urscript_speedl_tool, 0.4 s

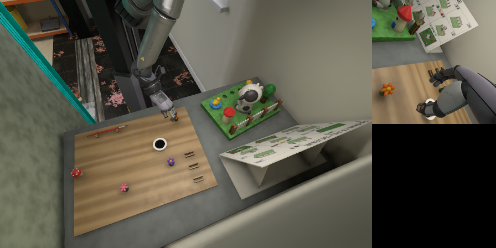R -69 574 415, 1 100 0, 71 -1 -71, 46, tips 13 10 105, 20 68 106, 6 69 105, -8 34 55. Base. Camera 702, 1 84 54, 100 -1 0

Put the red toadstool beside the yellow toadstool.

speedl(in_tool([-0.236, -0.039, 0.002, 0.00, -0.01, 0.69]), a=5)
rq_move(109)
set_thumb([0.000, 0.000, 0.000])
set_index([0.000, 0.000, 0.000])
set_middle([0.000, 0.000, 0.000])
set_ring([0.000, 0.000, 0.000])
set_base([0.000, 0.000, 0.000])
